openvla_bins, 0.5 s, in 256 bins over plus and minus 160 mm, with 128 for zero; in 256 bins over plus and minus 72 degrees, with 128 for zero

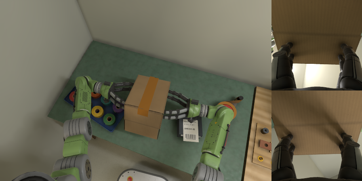R 160 67 903, -96 -17 21, -27 60 -75, 126, tips 18 -74 147, 18 74 147, -18 76 145, -18 -75 146. L -34 26 937, 96 24 -14, 26 -60 76, 126, tips 18 74 146, 18 -74 146, -18 -77 146, -18 75 147. Base. Camera 1901, -6 -43 -90

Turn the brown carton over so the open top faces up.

129 125 128 88 109 159 255 128 128 128 128 128 128 128 128 128 128 128 128 127 122 130 77 127 117 255 128 128 128 128 129 128 128 127 127 128 128 128 128 128 128
